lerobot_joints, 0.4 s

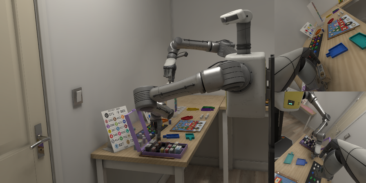R joints 65 94 -49 107 135 -76 -56, 523 -391 346, 1 1 -100, 8 100 1, 24, tips 14 23 134, 16 79 136, 7 47 80, -11 43 71. L joints 76 19 -96 96 42 -40 53, 559 -183 44, 0 0 -100, -47 88 0, 45, tips 12 -9 134, 16 -93 136, 7 -47 80, -11 -44 71. Torso joints 745. Base. Camera -41 1554 609, 38 -91 -16, -93 -37 -6
{"right_j1.pos": 64.6, "right_j2.pos": 94.4, "right_j3.pos": -48.8, "right_j4.pos": 107.1, "right_j5.pos": 134.8, "right_j6.pos": -76.2, "right_j7.pos": -55.9, "right_grip.pos": 23, "right_thumb_x.pos": 14.0, "right_thumb_y.pos": 22.5, "right_thumb_z.pos": 133.9, "right_index_x.pos": 16.2, "right_index_y.pos": 79.0, "right_index_z.pos": 135.6, "right_middle_x.pos": 7.1, "right_middle_y.pos": 47.2, "right_middle_z.pos": 80.2, "right_ring_x.pos": -10.6, "right_ring_y.pos": 43.4, "right_ring_z.pos": 71.3, "left_j1.pos": 76.0, "left_j2.pos": 19.1, "left_j3.pos": -96.2, "left_j4.pos": 95.5, "left_j5.pos": 42.3, "left_j6.pos": -39.8, "left_j7.pos": 52.6, "left_grip.pos": 43, "left_thumb_x.pos": 11.8, "left_thumb_y.pos": -9.0, "left_thumb_z.pos": 133.7, "left_index_x.pos": 15.9, "left_index_y.pos": -92.7, "left_index_z.pos": 135.7, "left_middle_x.pos": 6.7, "left_middle_y.pos": -47.0, "left_middle_z.pos": 80.4, "left_ring_x.pos": -10.8, "left_ring_y.pos": -43.5, "left_ring_z.pos": 71.4, "t1.pos": 744.9, "forward.pos": 0.0, "left.pos": 0.0, "turn_left.pos": 0.0}

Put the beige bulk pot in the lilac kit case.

{"right_j1.pos": 64.6, "right_j2.pos": 94.4, "right_j3.pos": -48.8, "right_j4.pos": 107.1, "right_j5.pos": 134.8, "right_j6.pos": -76.2, "right_j7.pos": -55.9, "right_grip.pos": 24, "right_thumb_x.pos": 14.0, "right_thumb_y.pos": 22.4, "right_thumb_z.pos": 133.9, "right_index_x.pos": 16.1, "right_index_y.pos": 78.9, "right_index_z.pos": 135.6, "right_middle_x.pos": 7.1, "right_middle_y.pos": 47.3, "right_middle_z.pos": 80.4, "right_ring_x.pos": -10.6, "right_ring_y.pos": 43.4, "right_ring_z.pos": 71.4, "left_j1.pos": 75.6, "left_j2.pos": 18.9, "left_j3.pos": -96.1, "left_j4.pos": 95.3, "left_j5.pos": 41.8, "left_j6.pos": -39.9, "left_j7.pos": 52.8, "left_grip.pos": 42, "left_thumb_x.pos": 11.7, "left_thumb_y.pos": -10.6, "left_thumb_z.pos": 133.7, "left_index_x.pos": 15.9, "left_index_y.pos": -91.7, "left_index_z.pos": 135.7, "left_middle_x.pos": 6.8, "left_middle_y.pos": -47.0, "left_middle_z.pos": 79.7, "left_ring_x.pos": -10.8, "left_ring_y.pos": -43.5, "left_ring_z.pos": 71.5, "t1.pos": 744.9, "forward.pos": 0.1, "left.pos": 0.0, "turn_left.pos": 0.0}
